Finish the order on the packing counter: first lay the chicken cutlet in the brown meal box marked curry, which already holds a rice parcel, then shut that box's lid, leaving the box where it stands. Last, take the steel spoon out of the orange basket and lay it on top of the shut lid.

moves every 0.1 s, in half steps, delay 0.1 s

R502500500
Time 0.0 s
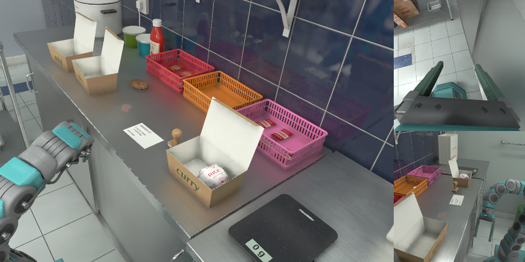C535 R402694468466579551592516536080e406638375

R502496498
R500482498e500484500
R500466500e500466500
R502454500e500456502
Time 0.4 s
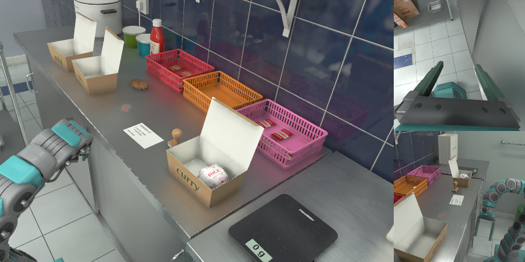C535 R402690468466579551592516536080e405635375

R502448498e498456500
R502454500e500458500
R502458500e500458500
R502456500e500458500
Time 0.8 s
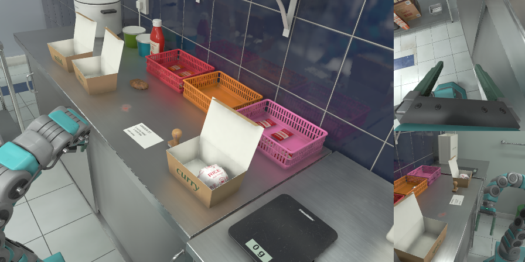C535 R402680468466579551592516536080e405625376

R502458498e500460500
R502462500e500462500
R500466500e500462500
R500478498e502470498
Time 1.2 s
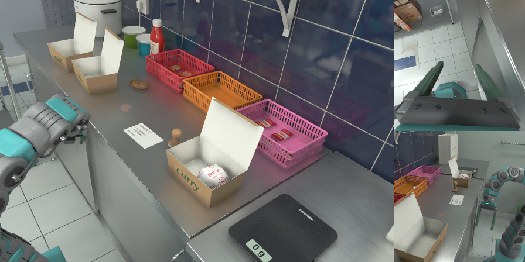C535 R402672469466579551592516536080e405617376

R502492498
hold
hold
hold
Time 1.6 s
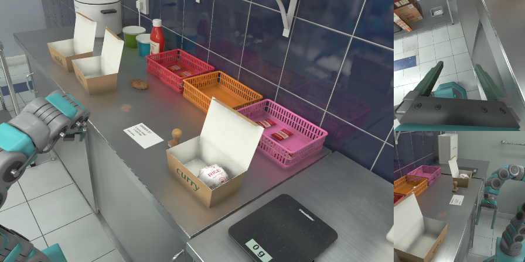C535 R402671468466579551592516536080e406615375

hold
R496472508502500504500
R489440515504502506500
R489420527508502506500
R494408536510500506500
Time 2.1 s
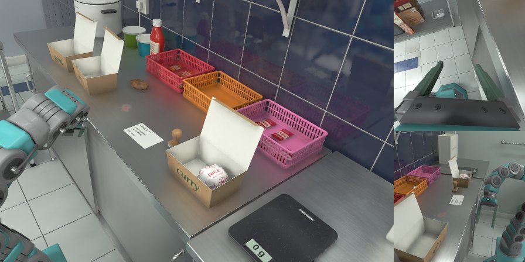C535 R401663471465577553592518535080e405612378

R507414550510500506500
R523424567512500507500
R534438578512498507500
R544454582512498507500
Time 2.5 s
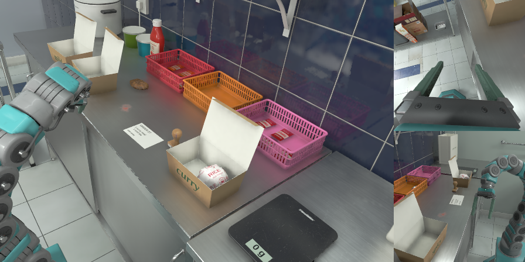C535 R403645483461572558591519537080e412608389

R552466585514498505500
R558474585516498505500
R562480583516496505500
R564486583518496503500
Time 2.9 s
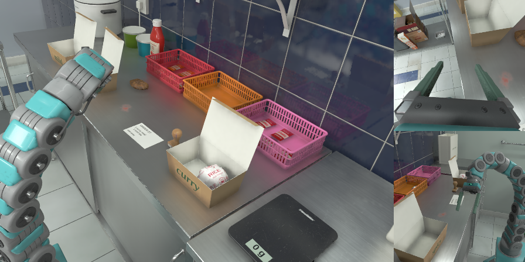C535 R414639501458566562589519541080e425610405

R566492583520496503500
R566494581520496503500
R568502579522496503500
R568504577524496501500
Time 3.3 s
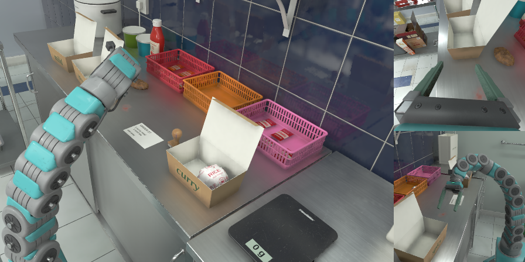C535 R429638519454557568587515547080e439616420

R570508576526496501500
R568512573528496503500
R569516571528496503500
R567514567530498503500
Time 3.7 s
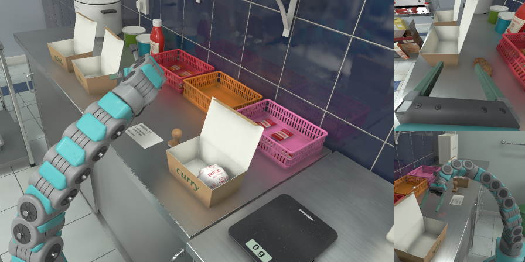C535 R444640535449544574585508553080e453627433

R555514555524500503500
R542508538518502501500
R523502519
R508500504504500500500
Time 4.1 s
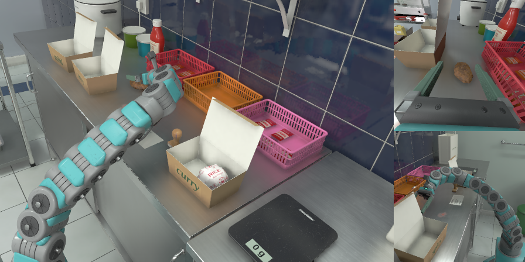C535 R454643546448532579584501554080e459636440

hold
hold
hold
hold
R500496496
